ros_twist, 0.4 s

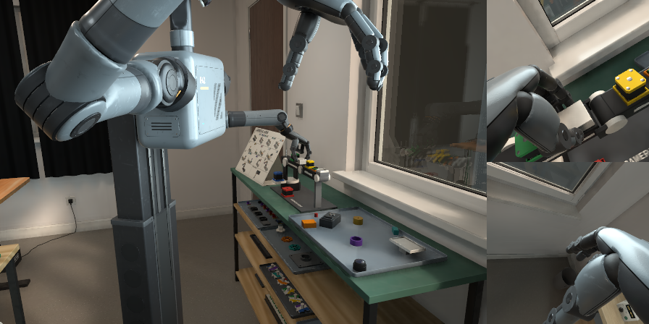R 454 -444 522, 1 1 -100, 98 -18 0, 96, tips 17 -13 122, 29 106 123, 6 107 125, -18 107 121. L 318 637 187, 5 -19 -98, -88 -47 5, 28, tips 18 -24 123, 26 -69 125, 6 -69 124, -14 -43 57. Base. Camera 465 -928 515, -25 94 -21, 97 26 -2

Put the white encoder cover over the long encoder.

right_twist: {linear: {x: 0.000, y: 0.000, z: 0.000}, angular: {x: 0.00, y: 0.00, z: 0.00}}
right_gripper: {position: 0.096}
right_thumb: {thumb_x: 0.000, thumb_y: 0.000, thumb_z: 0.000}
right_index: {index_x: 0.000, index_y: 0.000, index_z: 0.000}
right_middle: {middle_x: 0.000, middle_y: 0.000, middle_z: 0.000}
right_ring: {ring_x: 0.000, ring_y: 0.000, ring_z: 0.000}
left_twist: {linear: {x: 0.000, y: 0.002, z: 0.032}, angular: {x: 0.00, y: 0.00, z: 0.00}}
left_gripper: {position: 0.014}
left_thumb: {thumb_x: 0.000, thumb_y: 0.000, thumb_z: 0.000}
left_index: {index_x: 0.000, index_y: 0.000, index_z: 0.000}
left_middle: {middle_x: 0.000, middle_y: 0.000, middle_z: 0.000}
left_ring: {ring_x: 0.000, ring_y: 0.000, ring_z: 0.000}
cmd_vel: {linear: {x: 0.000, y: 0.000}, angular: {z: 0.000}}
